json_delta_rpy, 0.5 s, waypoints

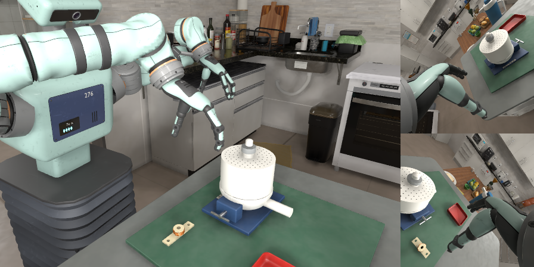R 549 -84 262, 0 0 -100, 100 0 0, 81, tips 13 -10 103, 18 89 104, 3 90 105. L 422 243 251, 0 0 -100, -100 0 0, 81, tips 13 10 103, 18 -89 104, 3 -90 105. Base. Camera 809 -523 491, -46 80 -40, 87 50 0

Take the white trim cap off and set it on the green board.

{"right": {"position": {"x": 0.2, "y": -0.6, "z": -0.1}}, "left": {"position": {"x": 0.2, "y": -0.6, "z": 0.0}}, "base": {"forward": 51.0, "left": 116.4, "turn_left": -7.8}}
